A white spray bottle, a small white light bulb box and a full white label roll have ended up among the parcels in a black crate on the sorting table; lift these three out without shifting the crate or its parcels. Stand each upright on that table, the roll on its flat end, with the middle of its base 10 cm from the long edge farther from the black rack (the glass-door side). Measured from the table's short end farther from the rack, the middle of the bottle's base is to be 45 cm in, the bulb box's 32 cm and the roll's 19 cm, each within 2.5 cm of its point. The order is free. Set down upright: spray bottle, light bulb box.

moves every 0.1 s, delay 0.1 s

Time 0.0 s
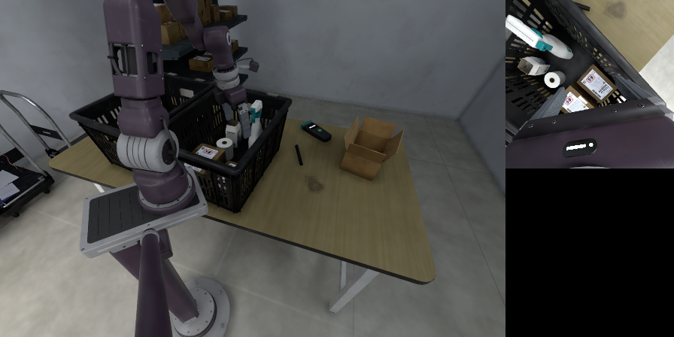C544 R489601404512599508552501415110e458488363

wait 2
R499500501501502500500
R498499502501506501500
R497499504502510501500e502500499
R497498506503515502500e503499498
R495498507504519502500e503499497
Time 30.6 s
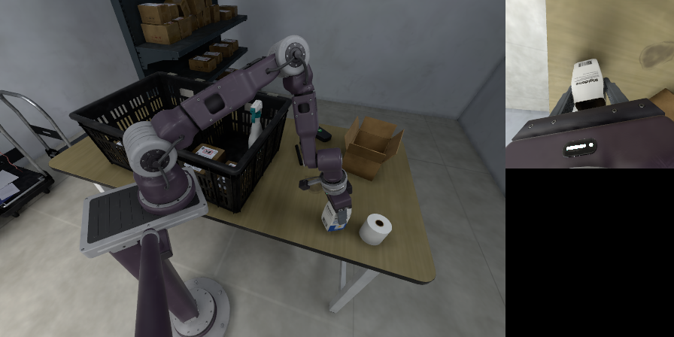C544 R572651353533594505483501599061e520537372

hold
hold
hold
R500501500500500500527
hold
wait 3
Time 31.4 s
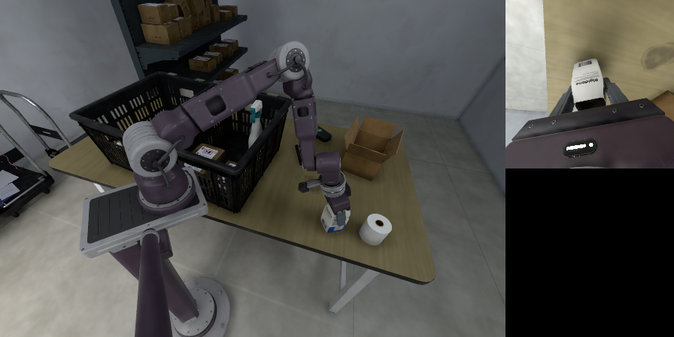C544 R572654353533594505483501599069e520540373

hold
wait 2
R499493500
R497484499
R496471499
R494461500
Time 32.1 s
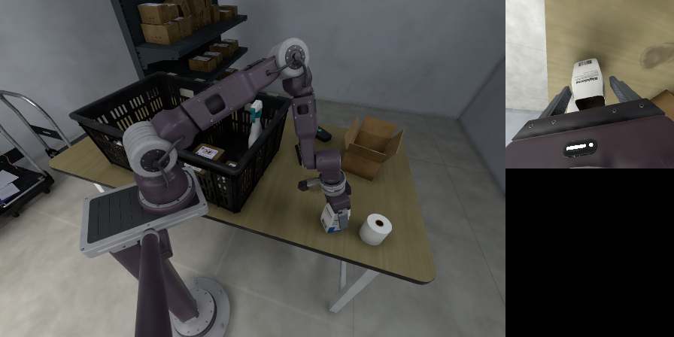C544 R571651353533594505483501599088e520537373

R491453504e480453487
R487450509e473450485
R481451519500496501500e469450485
R477456527500492501500e467455484
R474461534500489500500e468460483
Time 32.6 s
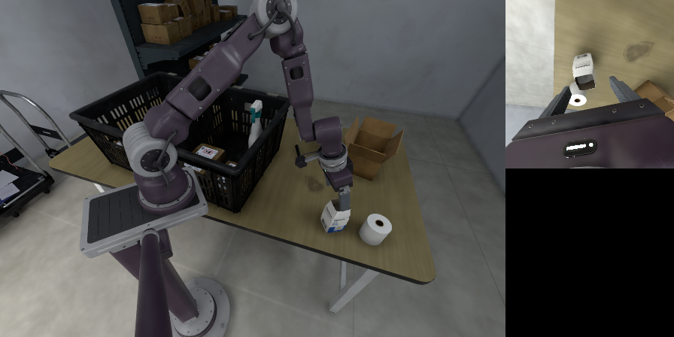C544 R566628357533594506482501598088e508514367

R473465538500487501500e470465478
R473466540500485501500e471470481
R472466540501483501500
R470468540501482501500
R469469540500482501500
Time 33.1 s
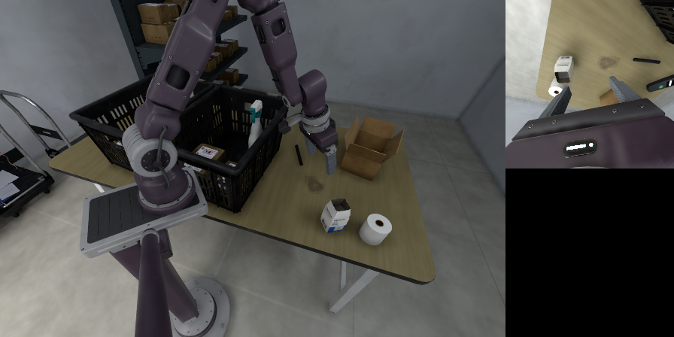C544 R553610375532594513460501592088e492498360

R468471542500481501500
R467473543500481502500
R467477543500481502500
R466479545500481501500
R466483546500481501500
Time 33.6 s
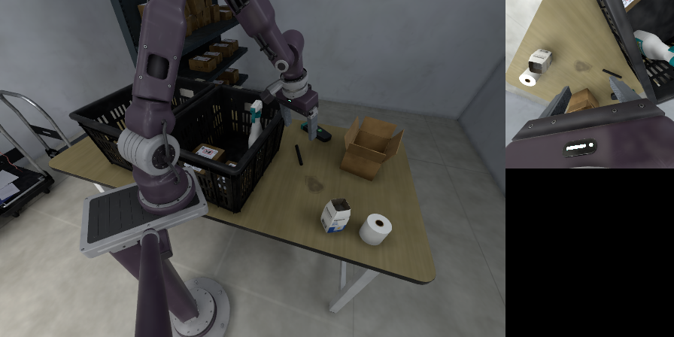C544 R537596395525594521434501575088e475492364

R465487547500481501500
R465491548500482501500
R464494549500483501500
R464498549500484501500e492505513
R465501547501486501500
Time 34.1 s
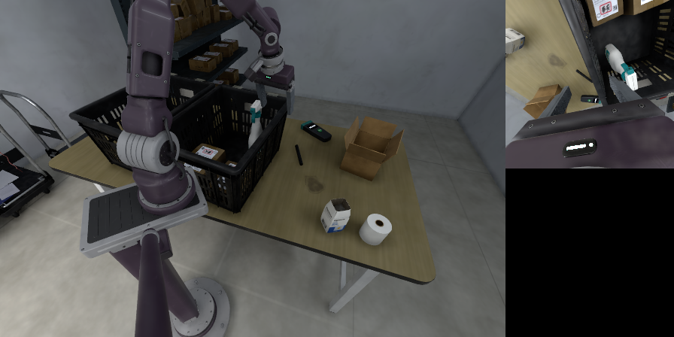C544 R520590418517595526414501551088e466492369

R467503544501488501500
R471504539501490500500
R478503529501493500500
R485502520501496500500e499504507
R492501511
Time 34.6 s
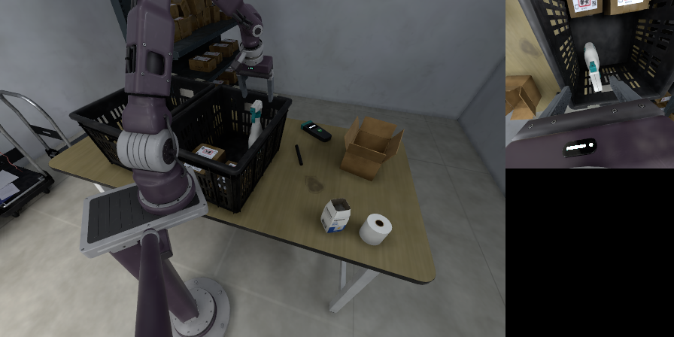C544 R505591438512595529406501534088e462495377

hold
hold
hold
R500506502500499500477
R501513505500498500500
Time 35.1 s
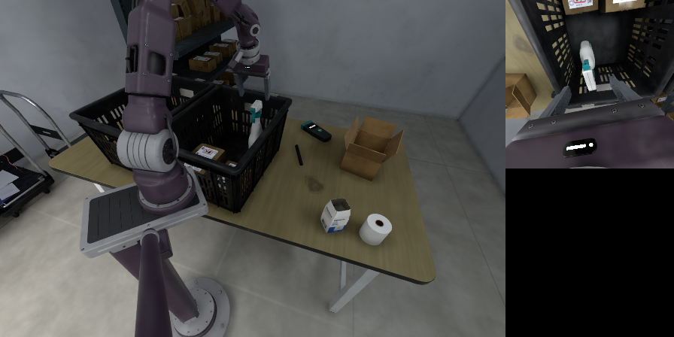C544 R503591440511595530406501533088e463496377

R501520508500498500500
R502524508500498500500
R502525508
R502523506
R501522505
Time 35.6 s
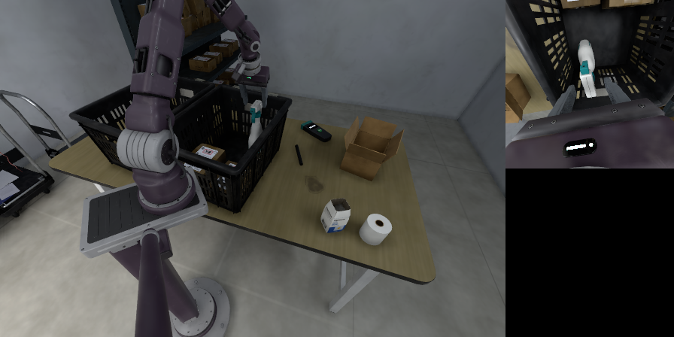C544 R504602444510595530405501530065e466500383

R501522505
R501522505
R502521505
R502518504
R501515504
